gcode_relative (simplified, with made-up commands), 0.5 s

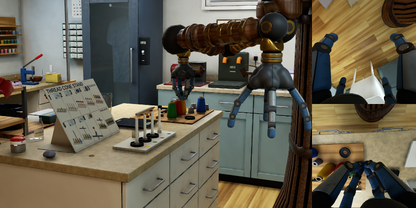R 529 -272 1013, -1 -1 -100, 87 50 -1, 3, tips 0 -10 180, 11 1 181, 0 12 180, -12 0 180. L 150 747 1098, 0 0 -100, 0 -100 0, 195, tips 0 110 179, 110 0 179, 0 -110 179, -110 0 179. Base. Camera 248 2052 1376, 18 -97 -17, -98 -18 0

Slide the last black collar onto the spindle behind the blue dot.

T1 G91 G1 X-17.5 Y-65.5 Z9.4 A0.5 B-0.5 C-18.7 S69.9
T1 M100 (thumb) 0.0 -41.5 2.3
T1 M100 (index) 44.0 0.6 2.9
T1 M100 (middle) -0.1 40.6 3.8
T1 M100 (ring) -42.2 -0.1 3.4
T2 G91 G1 X-0.4 Y-0.2 Z0.2
